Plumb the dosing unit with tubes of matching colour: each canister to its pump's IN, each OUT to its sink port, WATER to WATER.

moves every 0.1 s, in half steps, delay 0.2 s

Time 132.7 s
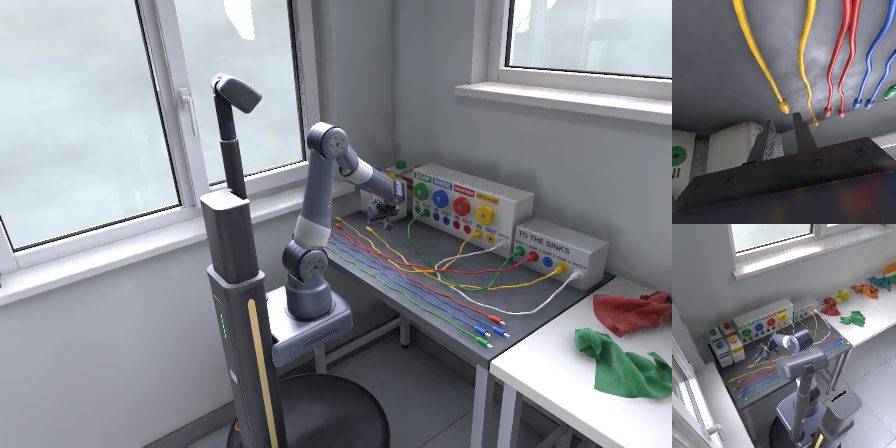C525 R525694658473575561409500460028e491591586

R491526514
R497522505
R500514500
R500510500
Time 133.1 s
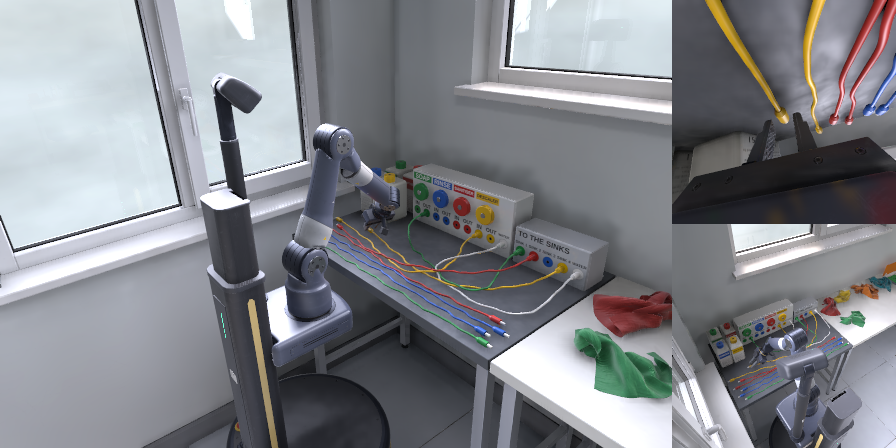C525 R522701664472575561409500458028e495594592

hold
hold
R500500500500500500472
hold
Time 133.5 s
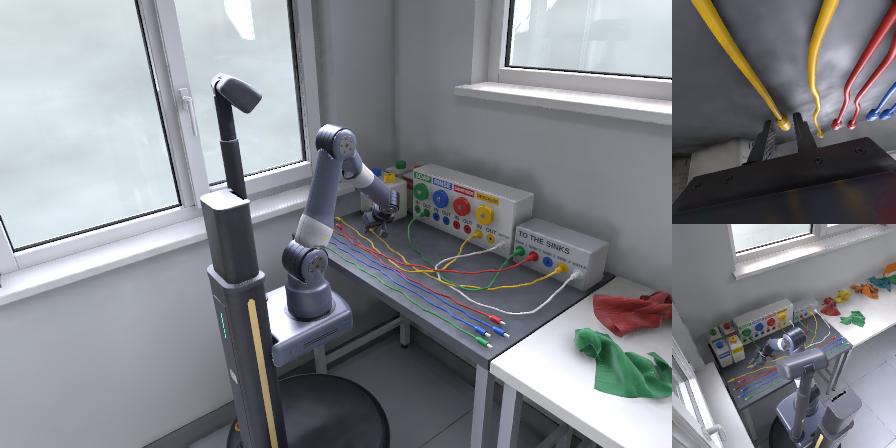C525 R522703664472575561409500458028e496595593

hold
hold
hold
R501490498
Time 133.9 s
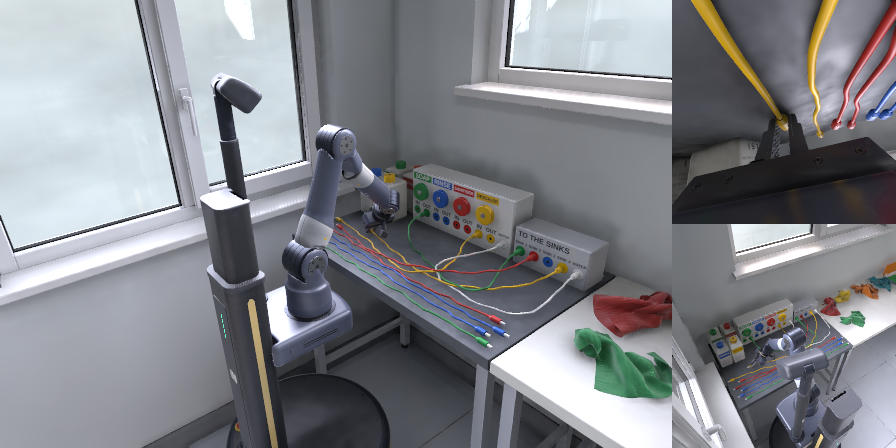C525 R521703664472575561409500458014e496595593

R501478498
R505460494502504501500
R517450488502508501500
R541456473500518500500
R565468455500528500500
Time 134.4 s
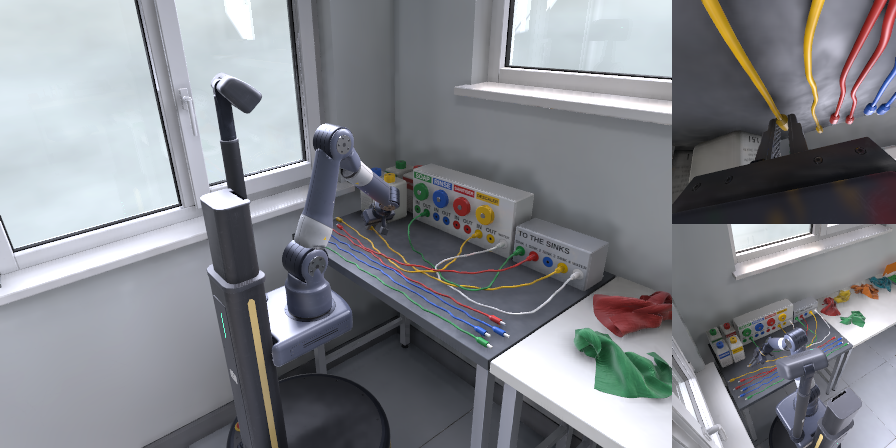C525 R522699664473574561409500460014e493593590

R584476442500538500500
R593482437500542500500
R601484434500546500500
R599484434498544499500
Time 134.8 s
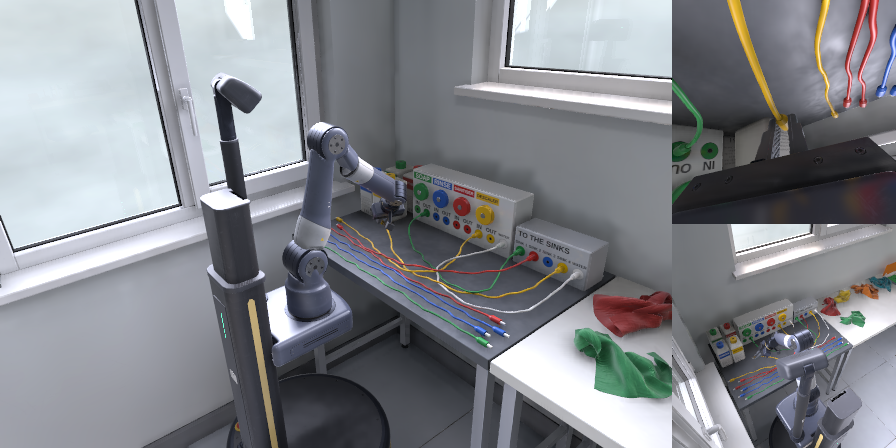C525 R535691656485574566402500478014e490591583

R600484432498544499500
R600484432500546500500
R600484432500546500500
R597484433500544500500
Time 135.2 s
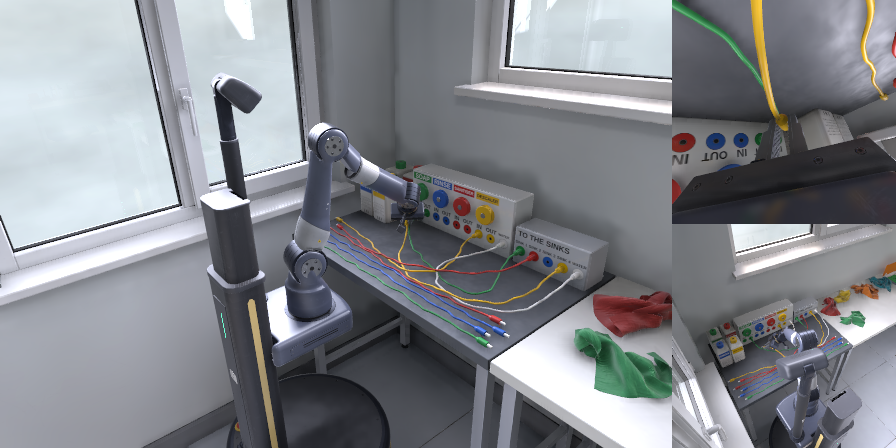C525 R557688641508574567401500511014e491590578

R596484432500544500500
R596484430498544499500
R596484430498544499500
R597484428500544500500
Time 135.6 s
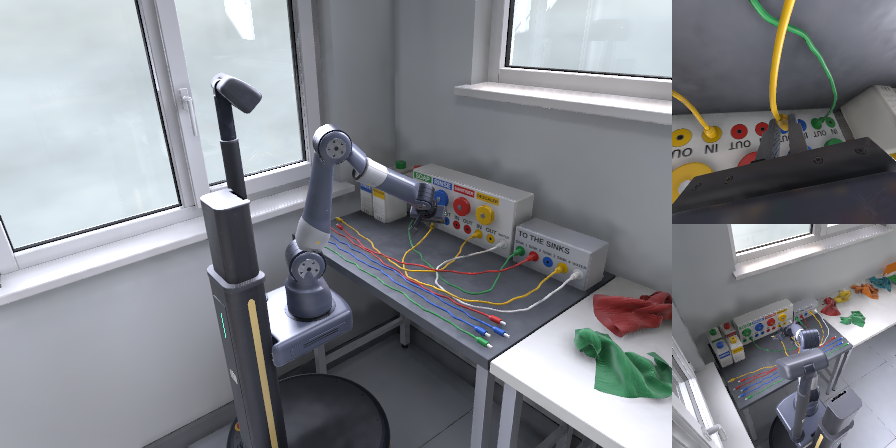C525 R578684626529574561410499544014e494591575

R594484431500542500500
R585486436500540500500
R564488453498530499500
R537492473498518499500
